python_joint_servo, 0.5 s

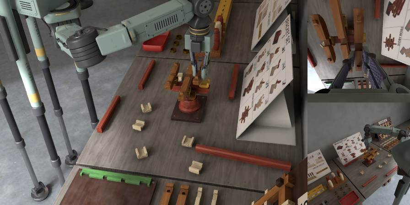R joints 40 105 -81 96 -74 98 -43, 729 84 196, 0 -1 -100, 98 19 -1, 19. Torso joints 586. Base. Camera 1242 -910 939, -46 64 -61, 84 53 -8
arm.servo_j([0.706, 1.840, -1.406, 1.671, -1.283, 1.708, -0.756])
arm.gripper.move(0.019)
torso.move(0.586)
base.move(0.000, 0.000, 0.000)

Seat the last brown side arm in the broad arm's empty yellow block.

arm.servo_j([0.676, 1.802, -1.438, 1.672, -1.325, 1.676, -0.832])
arm.gripper.move(0.000)
